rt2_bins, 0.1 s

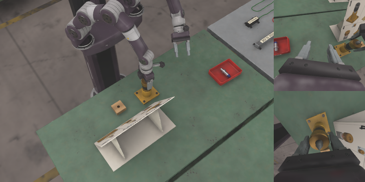R 446 -54 126, -1 0 -100, 97 -25 -1, 66. L 488 180 219, 65 -41 -64, -53 -85 0, 56. Base. Camera 1102 -610 1379, -44 32 -84, 65 76 -5

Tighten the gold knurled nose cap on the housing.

0 128 128 128 129 129 169 77 128 128 128 128 128 128 103 128 128 128
